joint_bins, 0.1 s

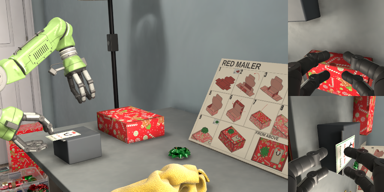R joints -71 -44 65 84 -24 -95 93, 387 85 842, 84 6 -53, 53 4 85, 25, tips 18 -21 147, 18 21 146, -18 21 146, -18 -21 147. L joints 16 9 63 50 83 -149 -35, 590 252 910, 21 -30 -93, 3 95 -30, 20, tips 18 18 147, 18 -17 147, -18 -17 147, -18 18 146. Torso joints 612. Base. Camera 103 -1047 1169, 48 86 -19, 87 -49 -5

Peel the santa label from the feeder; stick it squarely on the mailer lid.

132 130 128 127 128 131 124 52 128 128 128 128 128 128 128 128 128 128 128 128 128 128 128 128 128 128 128 41 128 128 128 128 128 128 128 128 128 128 128 128 128 128 128 128
